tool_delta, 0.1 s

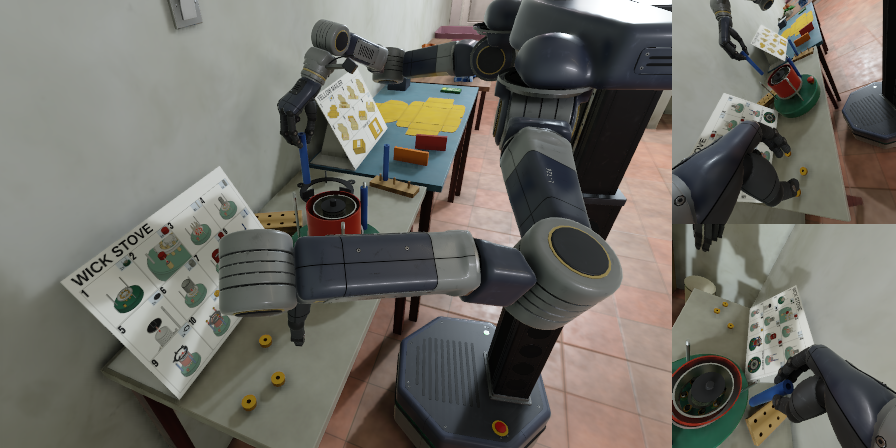R -98 372 849, 0 100 0, -79 0 -62, 11, tips 14 32 124, 24 58 125, 6 58 125, -10 42 56, -22 42 51. L -72 436 356, 0 100 0, 6 0 -100, 39, tips 15 -20 124, 23 -73 126, 6 -74 126, -10 -40 65, -21 -39 60. Base. Camera 700, -3 59 80, 100 4 0

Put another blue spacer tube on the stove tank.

R507536492499500502489t501515495i498491497m499494497r500500501l500500500 L500500500500500500501t500500500i500500500m500500500r500500500l500500500 B500500500
